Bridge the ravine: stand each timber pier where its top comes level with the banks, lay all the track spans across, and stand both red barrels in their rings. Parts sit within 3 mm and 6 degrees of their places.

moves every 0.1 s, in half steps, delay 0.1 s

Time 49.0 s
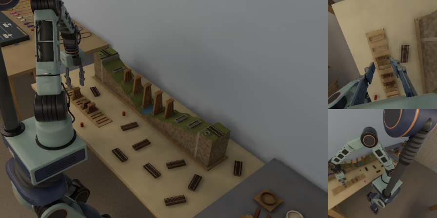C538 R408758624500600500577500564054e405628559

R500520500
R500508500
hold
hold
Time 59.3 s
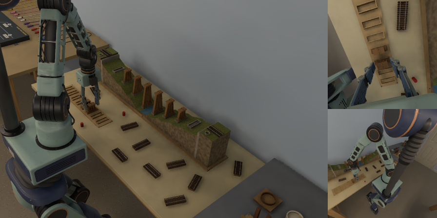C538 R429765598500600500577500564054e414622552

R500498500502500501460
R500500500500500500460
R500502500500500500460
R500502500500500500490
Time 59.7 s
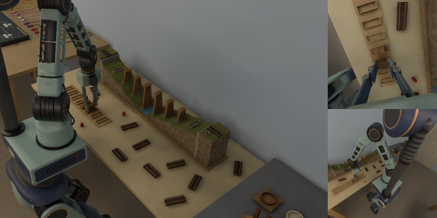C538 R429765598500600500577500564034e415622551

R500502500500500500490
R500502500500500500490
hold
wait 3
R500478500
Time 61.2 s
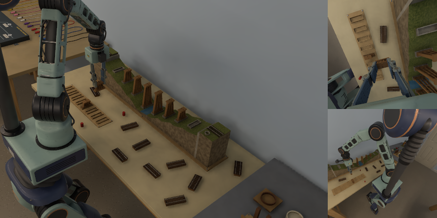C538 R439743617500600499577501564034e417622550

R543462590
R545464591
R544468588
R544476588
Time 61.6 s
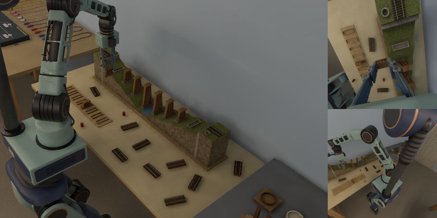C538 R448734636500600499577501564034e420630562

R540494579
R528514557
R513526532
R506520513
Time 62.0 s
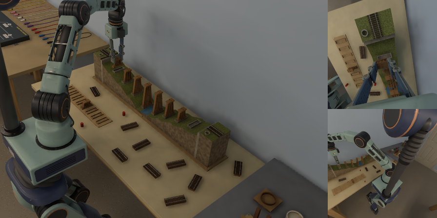C538 R457733652500600499577501564034e426642574

hold
R500500500
hold
hold
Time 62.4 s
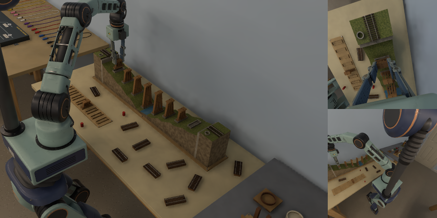C538 R458735654500600500577500564034e427644575

hold
R500506500
R500514500
R500518500
R500516500
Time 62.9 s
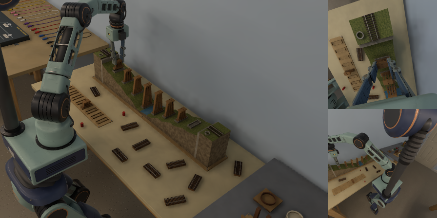C538 R457737654500600500577500564034e427644575

R500514500
R500512500
hold
R500502500
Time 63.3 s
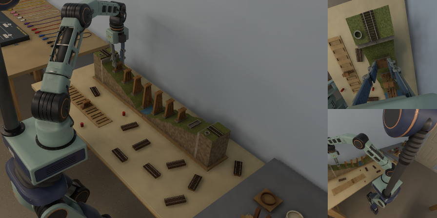C538 R457740654500600500577500564034e427645576

hold
hold
R500502500500500500520
hold
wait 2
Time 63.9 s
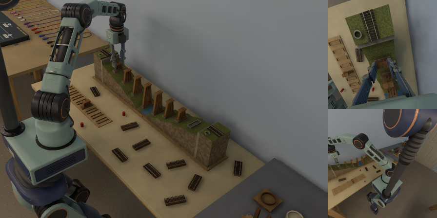C538 R457740654500600500577500564041e427645576

hold
hold
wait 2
R500476500
R498454496
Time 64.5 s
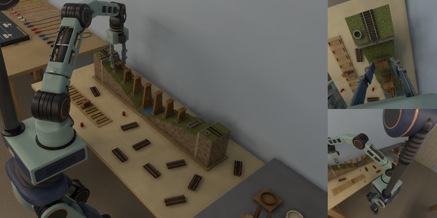C538 R457740654500600500577500564054e427645576

R485446479e483466475
R468458457e470450460
R450482433
R438506417
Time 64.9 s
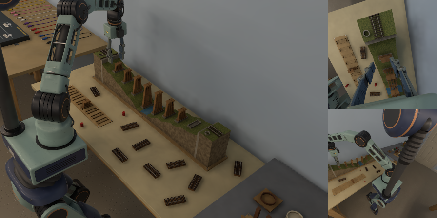C538 R454730649500600500577500564054e423638570

R434526412
R437536416
R440542418
R441544421
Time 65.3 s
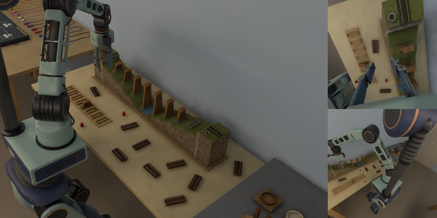C538 R440735631500600501577499564054e417625556

R443550425
R447558427
R452568437499500502500
R462572448e483506508
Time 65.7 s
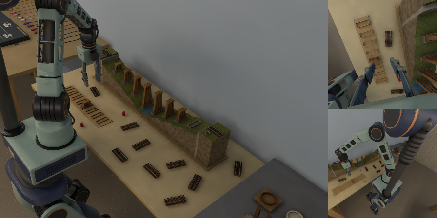C538 R428746614501600500577499564054e413620548

R476566466
R488550485
R498528496
hold
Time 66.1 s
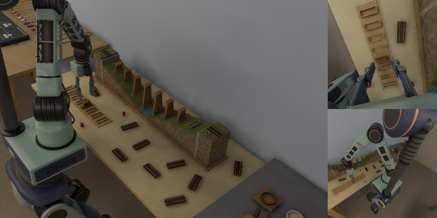C538 R422760607500600500577500564054e410622552

hold
hold
R499518502
R499536502
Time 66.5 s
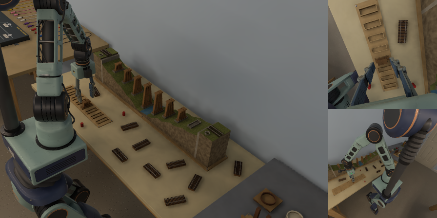C538 R422761606500600500577500564054e410623552

R500534500
R498520499
hold
hold
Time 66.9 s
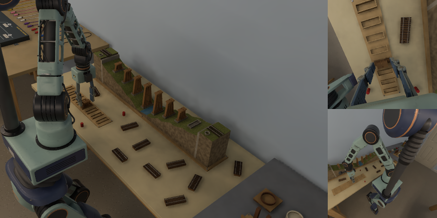C538 R422767607500600500577500564054e411626557

R500500500500500500460
R500500500500500500460
R500500500500500500460
R500500500500500500460
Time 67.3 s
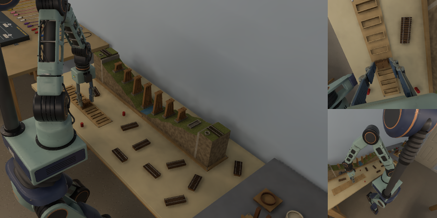C538 R422767607500600500577500564043e411626557

R500500500500500500490
R500500500500500500490
R500500500500500500490
hold
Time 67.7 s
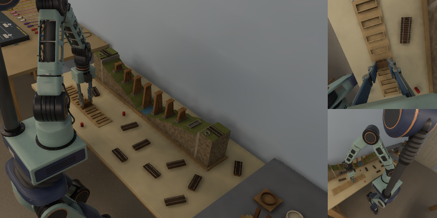C538 R422767607500600500577500564034e411626557

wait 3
R500478500
R507458497
R532450482
R563452466
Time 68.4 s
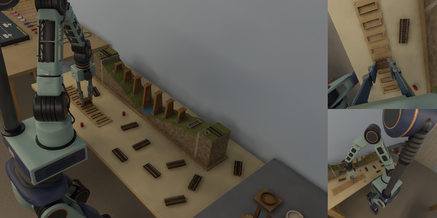C538 R422763606500600500577500564034e411624554

R588458453
R601464443
R598470441
R595474441
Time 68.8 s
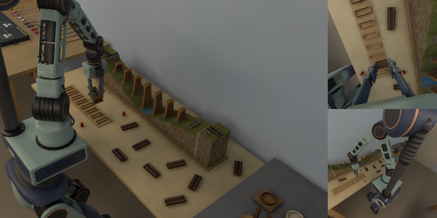C538 R439753597499600501577500564034e418618543

R591476444
R594476443
R594476443e515494479
R595476441
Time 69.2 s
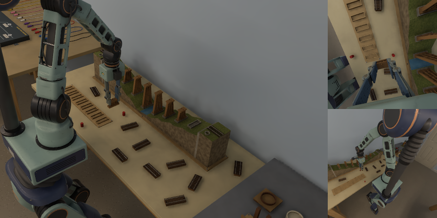C538 R459748584499600501577500564034e424615534

R591476444
R594476443
R593476445
R593476445
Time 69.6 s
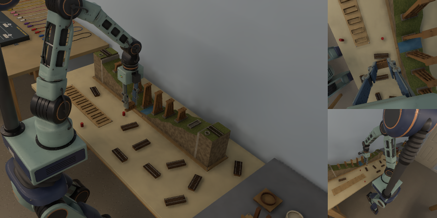C538 R480742572499600501577500564034e428615531

R592476446
R595476446
R595476449498500499500
R596476451
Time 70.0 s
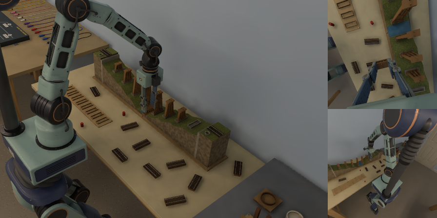C538 R503736559499600501577500564034e438617531

R598476452e545520514
R598478455
R601480462
R601486471
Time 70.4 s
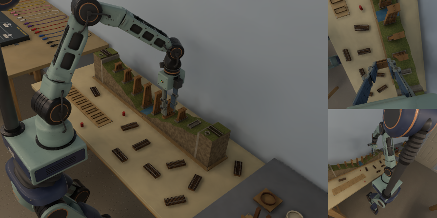C538 R521732550499600500577501564034e446621533

R598496486
R590508499499500497500
R564524507
R532534508
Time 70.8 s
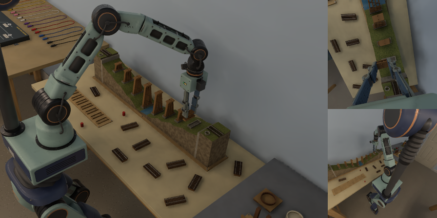C538 R542731546499600500577501564034e462631535

R512522507
hold
R499500502
hold
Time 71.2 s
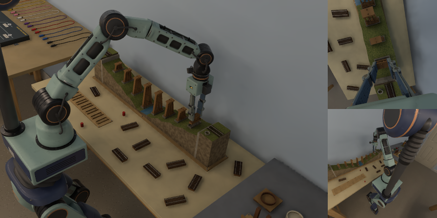C538 R547735547500600500577500564034e466634537

hold
hold
R500506500
R500512500
R500516500
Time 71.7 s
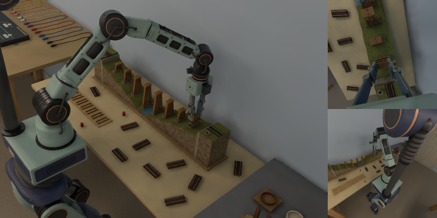C538 R547736547500600500577500564034e466634537

R500518500
R500516500
R500512500
R500506500
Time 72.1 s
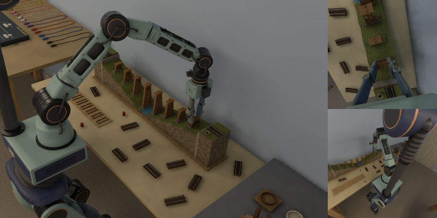C538 R547740547500600500577500564034e467635537

hold
R500502500
hold
R500502500500500500520
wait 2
